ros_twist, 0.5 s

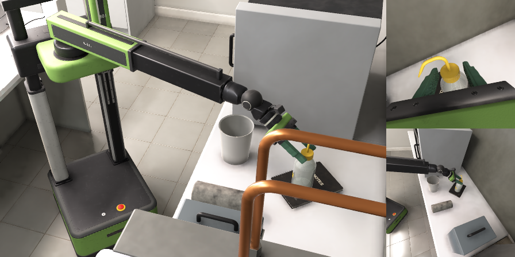R 1037 515 1166, 76 40 -51, 46 -89 0, 58. Camera 1933 -333 2310, -68 33 -65, 45 89 -3

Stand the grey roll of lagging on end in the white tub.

twist: {linear: {x: -0.060, y: -0.035, z: 0.007}, angular: {x: 0.01, y: -0.03, z: 0.00}}
gripper: {position: 0.058}
